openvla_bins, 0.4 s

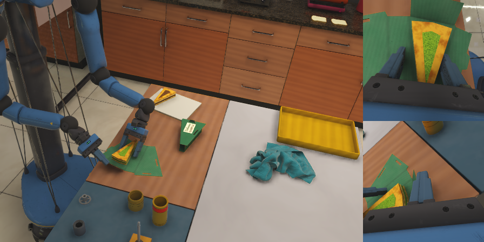R -321 174 1505, 70 71 -1, -64 62 -45, 0. L -243 139 1628, -37 93 -5, -88 -33 33, 70. Base. Camera 1140, 7 -79 -61

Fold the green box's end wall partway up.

133 117 138 170 169 127 0 128 128 128 128 128 128 189 128 128 128
